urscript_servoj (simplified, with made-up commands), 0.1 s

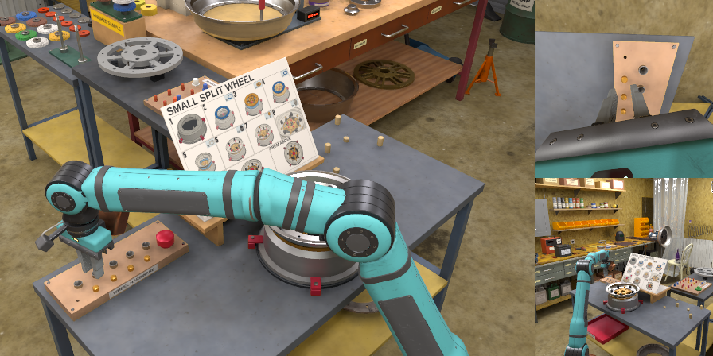R joints -52 23 73 0 84 110, 574 645 65, 0 0 -100, 85 52 0, 25. Base. Camera -378 736 986, 70 -38 -60, -46 -89 2
servoj([-0.8995, 0.3947, 1.2812, -0.0004, 1.4628, 1.9246])
rq_move(198)
set_base([0.000, 0.000, 0.0000])

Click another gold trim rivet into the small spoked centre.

servoj([-0.9020, 0.3984, 1.3037, -0.0021, 1.4345, 1.9225])
set_base([0.000, 0.000, 0.0001])
